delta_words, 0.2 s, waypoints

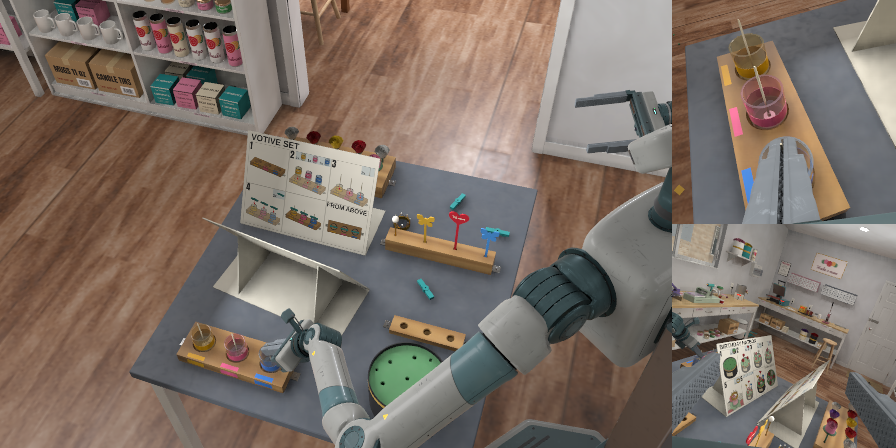R 529 1122 1282, -100 8 0, -1 -18 98, 128. L -269 1539 950, -60 70 37, 53 0 85, 1. Base. Camera 1634, -5 75 66, 100 6 0

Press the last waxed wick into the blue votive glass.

R left 1 up 1 near 1 tipaway 0 L up 7 tipaway 0 close 1 B500500500
